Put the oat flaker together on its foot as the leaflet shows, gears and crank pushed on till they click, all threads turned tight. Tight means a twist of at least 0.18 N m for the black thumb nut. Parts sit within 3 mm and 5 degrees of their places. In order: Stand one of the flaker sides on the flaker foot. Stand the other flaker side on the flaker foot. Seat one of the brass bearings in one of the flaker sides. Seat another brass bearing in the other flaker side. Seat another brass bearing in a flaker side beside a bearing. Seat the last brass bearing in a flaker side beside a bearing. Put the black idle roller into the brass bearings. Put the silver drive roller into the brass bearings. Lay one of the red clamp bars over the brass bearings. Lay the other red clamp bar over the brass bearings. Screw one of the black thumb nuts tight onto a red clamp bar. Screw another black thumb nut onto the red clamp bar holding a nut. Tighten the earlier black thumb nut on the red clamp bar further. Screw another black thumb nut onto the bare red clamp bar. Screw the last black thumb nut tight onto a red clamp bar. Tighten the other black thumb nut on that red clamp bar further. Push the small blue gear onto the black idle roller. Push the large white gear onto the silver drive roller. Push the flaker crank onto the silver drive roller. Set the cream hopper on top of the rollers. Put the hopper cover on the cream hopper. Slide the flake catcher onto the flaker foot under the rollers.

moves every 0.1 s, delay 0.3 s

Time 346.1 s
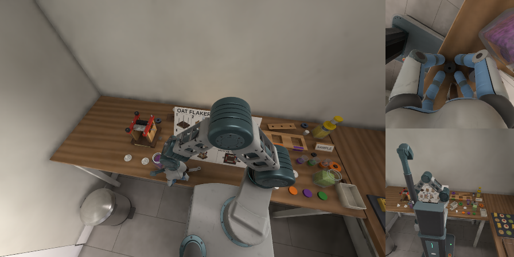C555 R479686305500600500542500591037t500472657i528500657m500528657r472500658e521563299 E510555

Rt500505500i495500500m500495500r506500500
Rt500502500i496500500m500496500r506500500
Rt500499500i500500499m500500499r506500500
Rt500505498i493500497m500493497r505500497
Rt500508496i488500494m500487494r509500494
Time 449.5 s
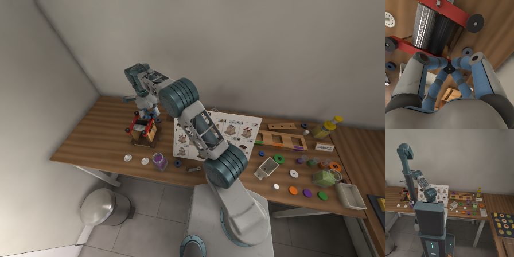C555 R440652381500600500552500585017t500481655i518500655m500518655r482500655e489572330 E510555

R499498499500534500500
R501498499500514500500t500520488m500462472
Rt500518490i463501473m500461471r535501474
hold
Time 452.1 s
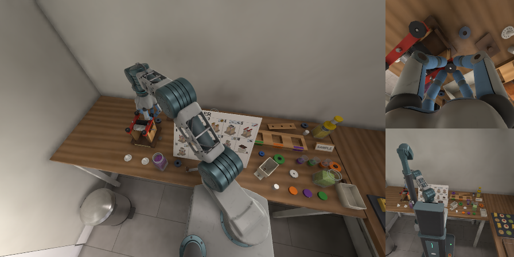C555 R440651381500600500600500499025t500478655i523500656m500522656r478500655e487571329 E510555

R516472485500504500500t500497501m500503501e518478488
R526472476500507499500
R533472470499508500500r499500500
R536472466499509500500
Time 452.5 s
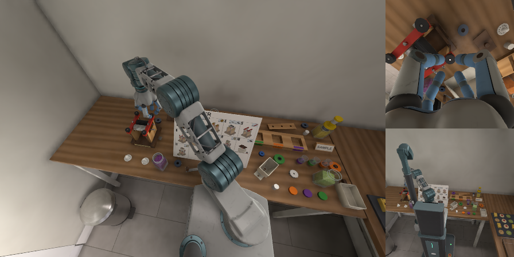C555 R442642379499600500600501497038t500472657i529500657m500528657r471500657e489568327 E510555

R538473466499510499500
R539474467499510499500
R541479471499510499500
R546485476499510500500
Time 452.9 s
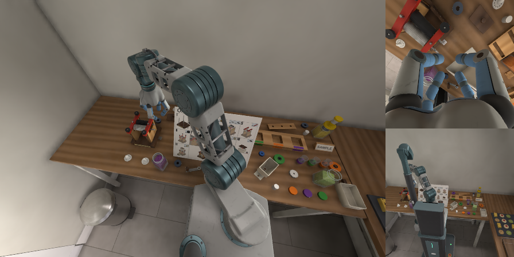C555 R456631367499600501599501484040t500470657i530500657m500530657r471500657e502554316 E510555

R551491483499510500500
R555496489499510499500
R557499492499510499500
R558500492499510499500
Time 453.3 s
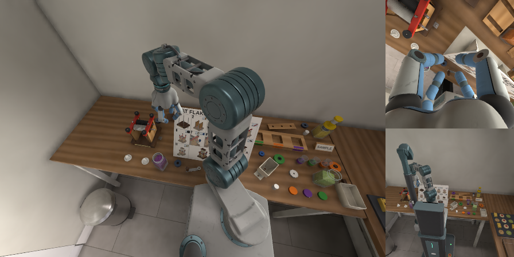C555 R474623355499600501595501470040t500470657i530500657m500530657r470500657e518546302 E510555

R558500492499510499500
R557500492500510499500e528503478
R557500492500510499500e526504478
R558500492499510499500e521505479
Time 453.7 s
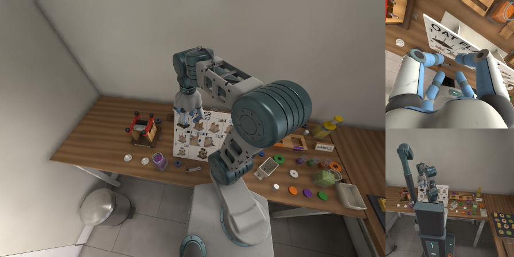C555 R498622352499600500590501456040t500470657i530500657m500530657r470500657e533545291 E510555

R557500492499510500500e517505480
R556500493500509500500
R557500493500509499500
R557500492499510499500
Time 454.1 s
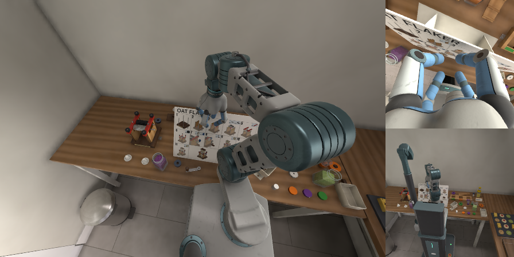C555 R522622348499600500582500443040t500470657i530500657m500530657r470500657e543547281 E510555

R556500492499510499500
R557500493500510499500
R557500493500510499500
R556500492500510499500e510499501
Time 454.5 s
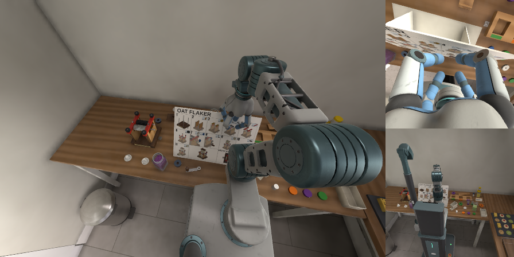C555 R547622345499600500573501432040t500470657i530500657m500530657r470500657e548549274 E510555

R556500492500510499500e512497504
R557500492500510499500e513496508
R556500493500510499500
R554502494500509499500
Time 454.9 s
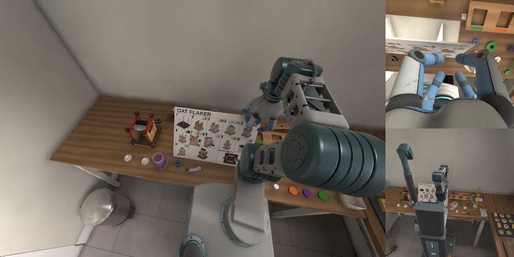C555 R571622342499600500563500422040t500470657i530500657m500530657r470500657e551549273 E510555

R546511494500508500500
R534523495500506500500
R519537498500503499500
R507548499
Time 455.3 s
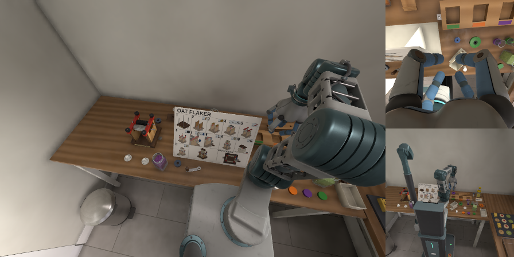C555 R594623339499600500551500414040t500470657i530500657m500530657r470500657e557547277 E510555

R501555500
R499557500
R498558501
R498557501
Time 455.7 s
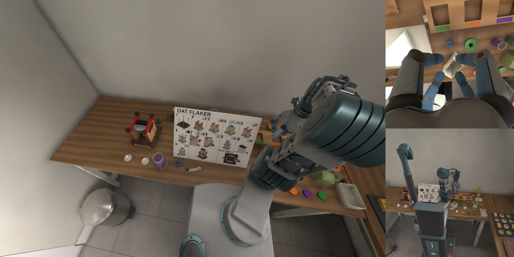C555 R602640338499600499547500412040t500470657i530500657m500530657r470500657e563546284 E510555

R499554500
R499549500
R498538500
R498525500
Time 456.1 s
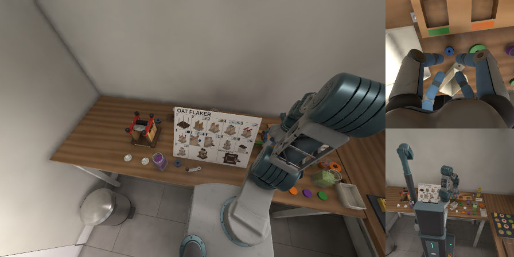C555 R602665338499600499547500412040t500470657i530500657m500530657r470500657e572546297 E510555

R498512500
hold
hold
hold
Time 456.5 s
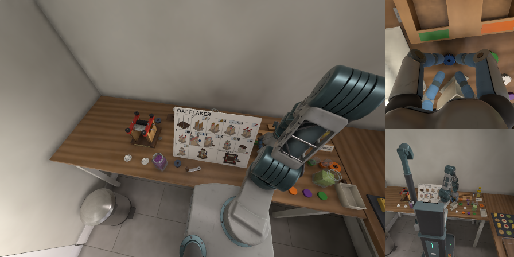C555 R602679338500600500547500412040t500470657i530500657m500530657r470500657e581550310 E510555

R500504501
R500508501
R500513501
R499515500
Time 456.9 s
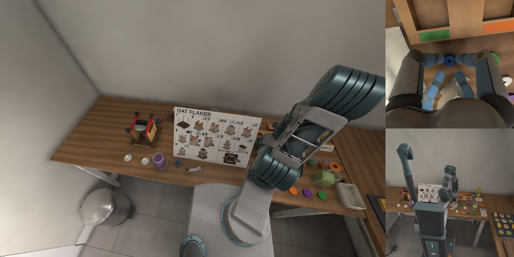C555 R602679338500600500548500412040t500470657i530500657m500530657r470500657e582550311 E510555

R499513500
R500509500
hold
hold
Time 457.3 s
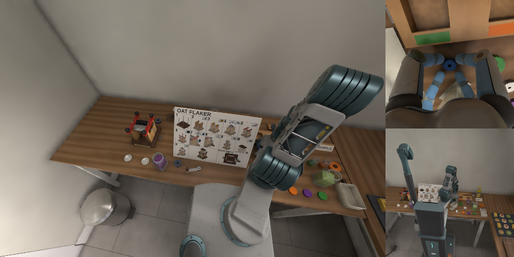C555 R601685338500600500548500412040t500470657i530500657m500530657r470500657e585553315 E510555

hold
R500501500t500505500i494500500m500494500r505500500
Rt500511500i488500500m500488500r512500500
Rt500506500i494500500m500494500r506500500
Rt500505498i492500497m500491497r509500497
Rt500509496i485500493m500485493r515500493
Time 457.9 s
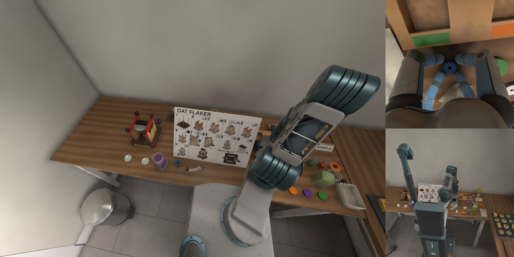C555 R602686338500600500547500412039t500471657i529500657m500529657r471500657e586554317 E510555

Rt500512494i481500490m500480490r519500490
Rm500482491r518500491
hold
hold
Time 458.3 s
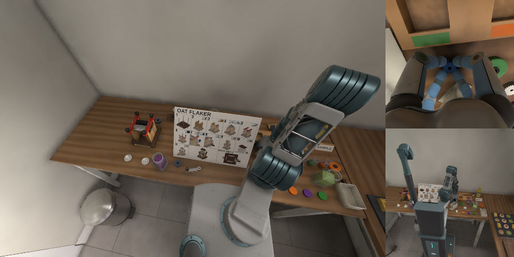C555 R602686338500600500548500412024t500479656i521500657m500521657r479500657e586554317 E510555

R500497500
R501492499
R506487498
R513486498
